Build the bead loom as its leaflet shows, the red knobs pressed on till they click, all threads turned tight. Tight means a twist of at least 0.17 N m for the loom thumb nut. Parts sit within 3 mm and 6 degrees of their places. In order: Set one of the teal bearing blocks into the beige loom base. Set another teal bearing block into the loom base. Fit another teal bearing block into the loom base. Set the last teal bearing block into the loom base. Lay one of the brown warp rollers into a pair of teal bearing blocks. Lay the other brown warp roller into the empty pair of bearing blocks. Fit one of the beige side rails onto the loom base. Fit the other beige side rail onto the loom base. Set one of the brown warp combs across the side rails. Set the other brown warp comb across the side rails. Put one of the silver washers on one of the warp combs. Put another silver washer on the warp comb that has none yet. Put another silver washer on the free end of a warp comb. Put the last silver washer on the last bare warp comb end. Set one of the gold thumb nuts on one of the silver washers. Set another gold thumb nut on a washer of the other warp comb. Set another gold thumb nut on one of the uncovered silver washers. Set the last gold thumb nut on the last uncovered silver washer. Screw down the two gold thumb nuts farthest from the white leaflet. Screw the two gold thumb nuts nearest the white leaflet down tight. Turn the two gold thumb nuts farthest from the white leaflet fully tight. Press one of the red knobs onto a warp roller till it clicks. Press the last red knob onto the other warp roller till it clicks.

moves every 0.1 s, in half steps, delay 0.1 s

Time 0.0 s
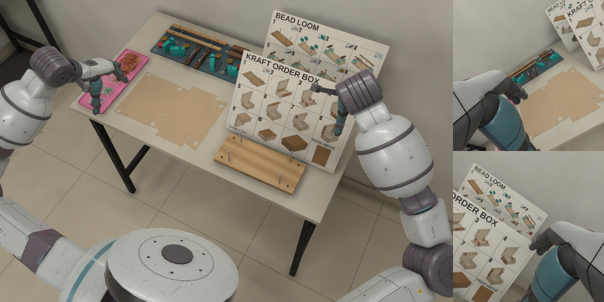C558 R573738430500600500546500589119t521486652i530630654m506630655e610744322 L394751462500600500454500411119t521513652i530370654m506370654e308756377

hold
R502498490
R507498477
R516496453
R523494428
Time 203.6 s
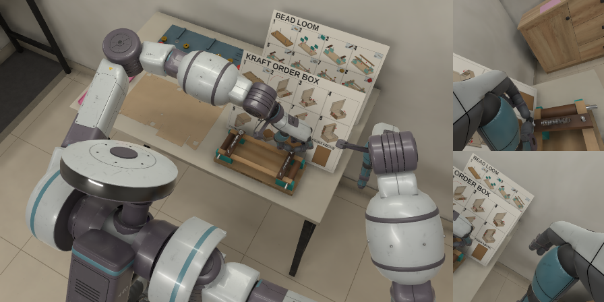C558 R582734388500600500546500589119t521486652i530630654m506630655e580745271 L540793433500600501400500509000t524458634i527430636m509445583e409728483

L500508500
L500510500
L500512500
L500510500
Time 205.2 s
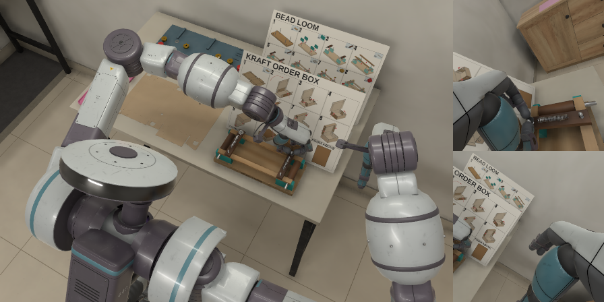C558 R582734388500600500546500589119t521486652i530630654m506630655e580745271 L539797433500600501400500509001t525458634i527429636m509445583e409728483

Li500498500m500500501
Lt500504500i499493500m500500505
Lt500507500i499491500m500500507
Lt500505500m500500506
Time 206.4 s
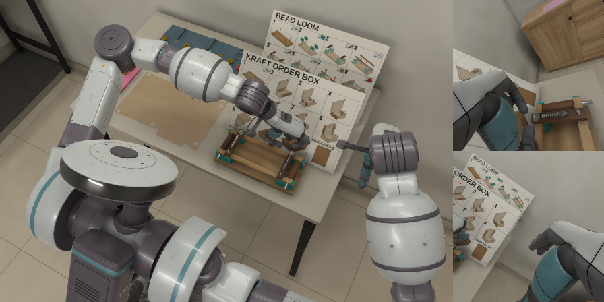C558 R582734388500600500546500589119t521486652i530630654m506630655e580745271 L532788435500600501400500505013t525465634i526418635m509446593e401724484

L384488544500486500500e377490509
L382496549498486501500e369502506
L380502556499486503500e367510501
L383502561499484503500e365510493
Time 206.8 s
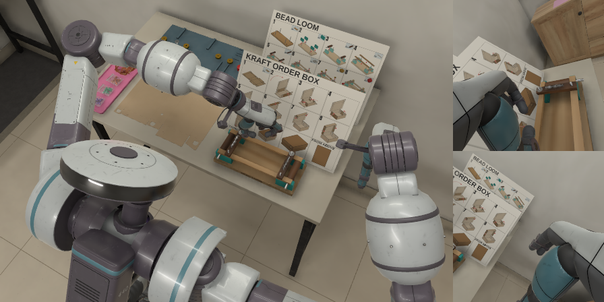C558 R582734388500600500546500589119t521486652i530630654m506630655e580745271 L510784443501600501400501495013t525465634i526418635m509446593e376721486

L386502569499484503500e366514486
L390502573499486503500e370520479
L394500581501486502500e374524473
L398502585499486503500e380524468
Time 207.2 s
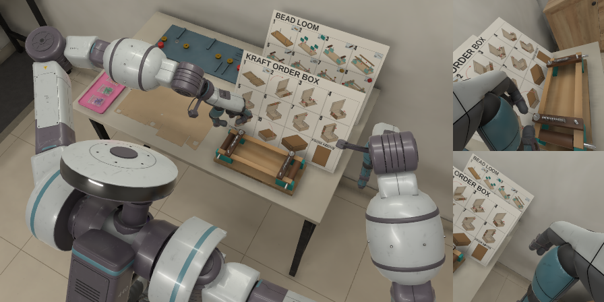C558 R582734388500600500546500589119t521486652i530630654m506630655e580745271 L489784454501600501401501485013t525465634i526418635m509446593e349724483

L406500593499486503500e397522465
L413500598499486503500e407522465
L419500602501484502500e416522465
L423502607500484500500e432520467
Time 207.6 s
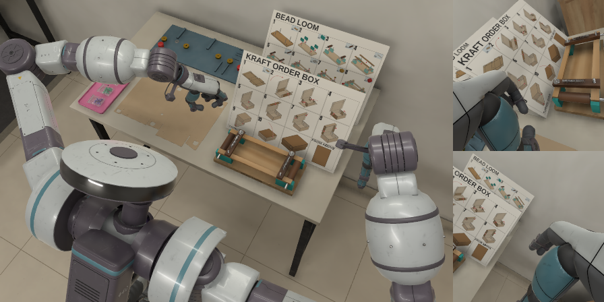C558 R581734387500600500546500589119t521486652i530630654m506630655e580745271 L466784474500600500403500474013t525465634i526418635m509446593e326730476

L428504609501486502500e444522473
L435508613501486502500e457520478
L442518614501486502500e468516483
L447526616500484500500e480518489
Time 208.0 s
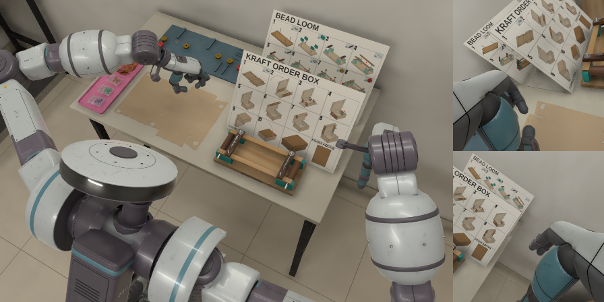C558 R581734388500600500546500589119t521486652i530630654m506630655e580745271 L451785497500600500407500464013t525465634i526418635m509446593e314734470

L452528618500484500500e489516496
L456532621501486502500e499514503
L463530622503486501500e513512509
L467532622503486501500e517512512
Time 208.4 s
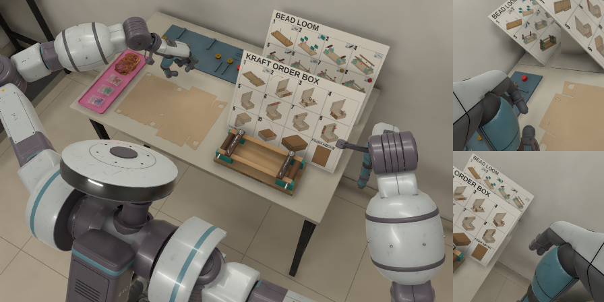C558 R582734388500600500546500589119t521486652i530630654m506630655e580745271 L441790521499600499411499455013t525465634i526418635m509446593e311738469

L472532622502484499500e525510517
L475532625502484499500e534510522
L477532624503486501500e539510524
L481530625504486500500e547510527
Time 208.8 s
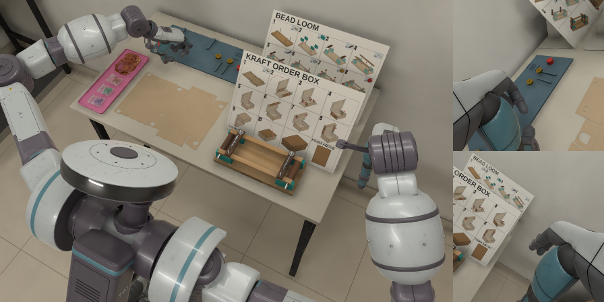C558 R582734388500600500546500589119t521486652i530630654m506630655e580745272 L435796543499600499415499447013t525465634i526418635m509446593e316740472

L487530622504486500500e555512530
L490528619503486501500e562516531
L491530607503486501500e565516532
L496524594504488498500e558514527
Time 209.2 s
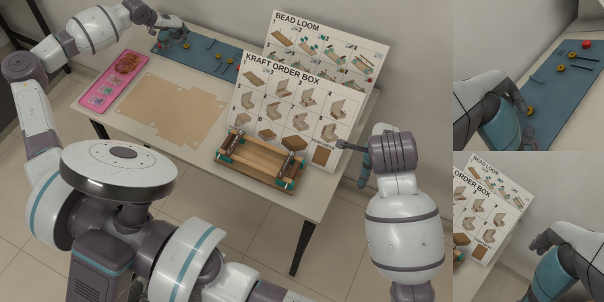C558 R581734387500600500546500589119t521486652i530630654m506630655e580745271 L430803571499600499421499438013t525465634i526418635m509446593e327743478

L500516568504492500500e545506517
L501508541e532504512
L502502519503498501500e516504506
hold
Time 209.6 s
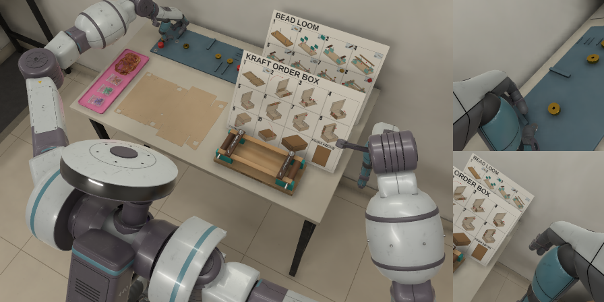C558 R582734388500600500546500589119t521486652i530630654m506630655e580745271 L429807586499600500425499434013t525465634i526418635m509446593e337745482

hold
hold
hold
hold
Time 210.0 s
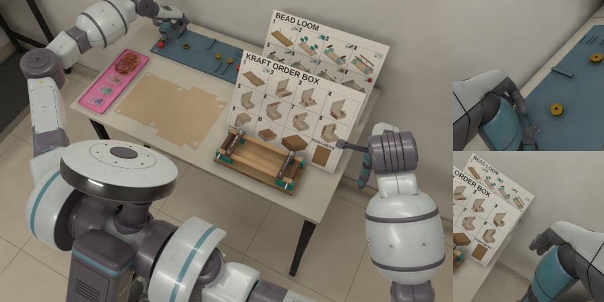C558 R582734388500600500546500589119t521486652i530630654m506630655e580745271 L429807586499600501426500433013t525465634i526418635m509446593e337745483

L502500499
hold
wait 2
L499510498
L499522498
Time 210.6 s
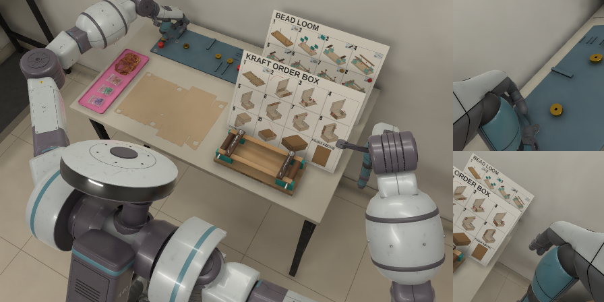C558 R582734388500600500546500589119t521486652i530630654m506630655e580745271 L429807586499600501426500433013t525465634i526418635m509446593e337745483

L497534499
L498536501499498498500
L497530499
L500518500
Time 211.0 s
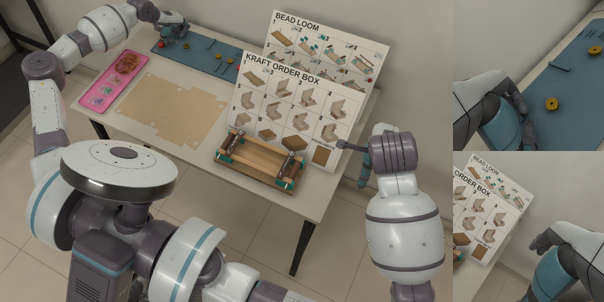C558 R582734388500600500546500589119t521486652i530630654m506630655e580745271 L429814586499600500426500433013t525465634i526418635m509446593e337748483

L500506500
hold
hold
Lt500496500i500503501
Lt499495500i500504501
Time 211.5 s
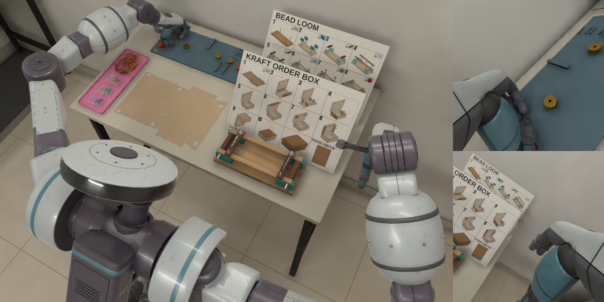C558 R582734388500600500546500589119t521486652i530630654m506630655e580745271 L429815586500600500426500433013t525465634i526418635m509446593e337749483

Li500505500
Lt500498500i501505500
Li501505500
Lt500498500i500505500
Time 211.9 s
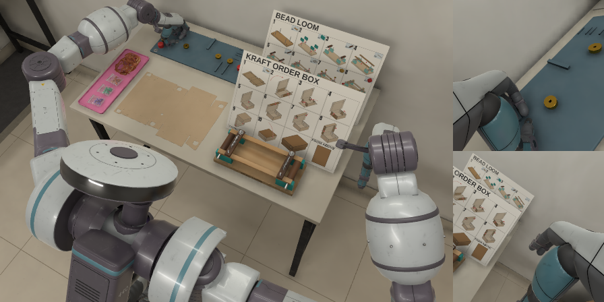C558 R582734388500600500546500589119t521486652i530630654m506630655e580745271 L429815586500600500426500433006t524461634i526423635m509446593e337749483

Lt500497500i500505500
Lt500496500i501505500
Lt500500499i500501499
Lt500498498i500503498m500500497
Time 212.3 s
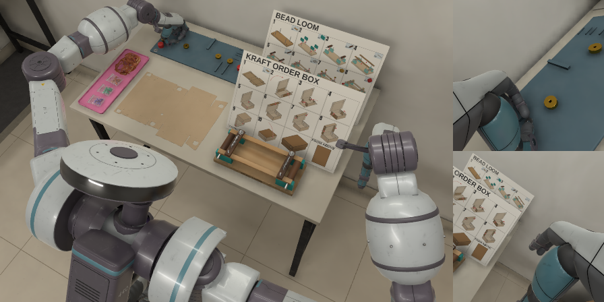C558 R582734387500600500546500589119t521486652i530630654m506630655e580745271 L429815586500600500426500433002t524459634i527428636m509446593e337749483

Lm500501496
Lt501496499i501503499m500500496
Lm500500496
Lm500500496
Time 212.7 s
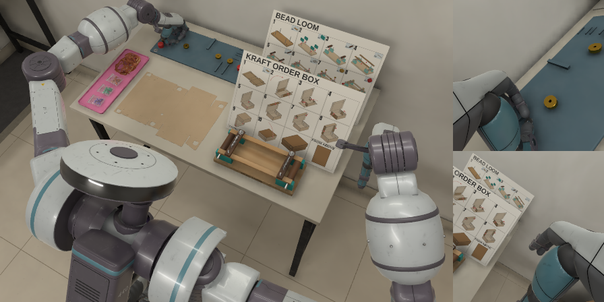C558 R582734388500600500546500589119t521486652i530630654m506630655e580745271 L429815586500600500426500433002t524459634i527428635m509446589e337749483

Lt500497498m500500496
L500498500
L500492500
L502476495500502500500e497486499
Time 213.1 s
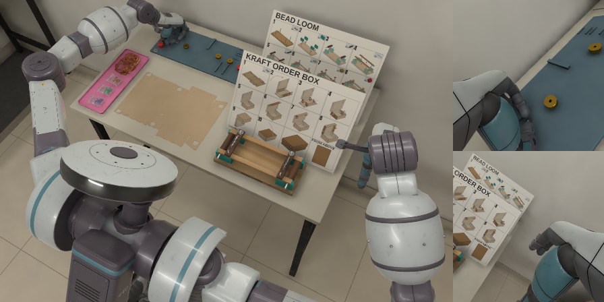C558 R582734388500600500546500589119t521486652i530630654m506630655e580745271 L429815586500600500426500433002t525459634i527428636m509446584e337749482

L506454484500504500500t500498499e491472495
L510430469500508500500
L514410452500512500500m500500501
L520408436500516500500
